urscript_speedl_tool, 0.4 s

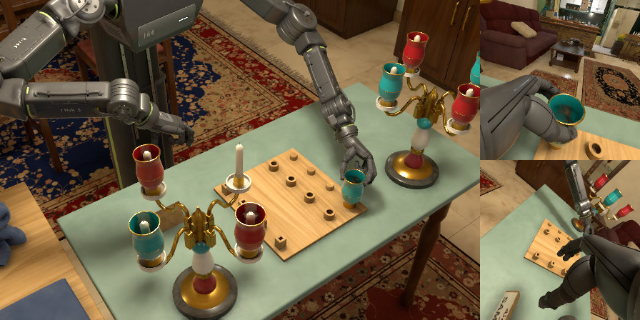R -173 839 988, 0 100 0, 91 0 42, 69, tips 12 -2 105, 20 79 106, 5 80 105, -8 33 56, -18 33 50. L 299 983 1017, -28 64 -71, -93 0 37, 48, tips 13 -10 105, 20 -70 105, 5 -69 105, -9 -34 55, -18 -33 49. Base. Camera 1090, 0 67 74, 100 1 0

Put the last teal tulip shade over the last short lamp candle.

speedl(in_tool([0.000, 0.000, 0.000, 0.00, 0.00, 0.00]), a=5) # right
rq_move(36) # right
set_thumb([0.000, 0.000, 0.000]) # right
set_index([0.000, 0.000, 0.000]) # right
set_middle([0.000, 0.000, 0.000]) # right
set_ring([0.000, 0.000, 0.000]) # right
set_little([0.000, 0.000, 0.000]) # right
speedl(in_tool([0.001, 0.000, 0.001, 0.00, 0.00, 0.00]), a=5) # left
rq_move(159) # left
set_thumb([0.003, -0.019, -0.005]) # left
set_index([-0.001, 0.019, -0.003]) # left
set_middle([0.000, 0.020, -0.005]) # left
set_ring([0.000, 0.000, -0.004]) # left
set_little([0.002, 0.000, -0.004]) # left
set_base([0.000, 0.000, 0.000])
